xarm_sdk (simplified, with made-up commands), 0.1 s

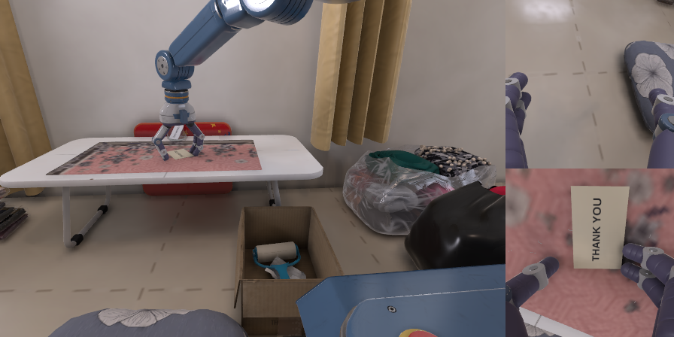R 536 -684 268, 5 -10 -99, -84 -54 1, 67, tips 0 -42 142, 12 42 144, -12 42 144. L 522 237 219, 66 -39 -64, -29 -92 27, 126, tips 0 75 145, 12 -74 147, -12 -74 147. Camera 393 57 504, -8 -93 -36, -100 8 0
right.set_servo_cartesian([536.2, -684.2, 267.6, 179.4, -6.7, -57.5])
right.set_gripper_position(451)
right.move_thumb(0.0, -42.0, 142.0)
right.move_index(11.5, 42.3, 143.7)
right.move_middle(-11.5, 41.8, 143.7)
left.set_servo_cartesian([522.2, 237.4, 218.6, 157.1, -46.3, -0.3])
left.set_gripper_position(850)
left.move_thumb(0.0, 75.1, 145.4)
left.move_index(11.5, -74.1, 146.5)
left.move_middle(-11.5, -74.1, 146.5)

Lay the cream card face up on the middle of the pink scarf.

right.set_servo_cartesian([535.4, -684.6, 279.6, 178.1, -10.1, -55.7])
right.set_gripper_position(541)
right.move_thumb(0.0, -50.4, 145.8)
right.move_index(11.5, 49.6, 146.6)
right.move_middle(-11.5, 51.9, 147.7)
left.set_servo_cartesian([522.2, 237.3, 218.6, 157.1, -46.3, -0.3])
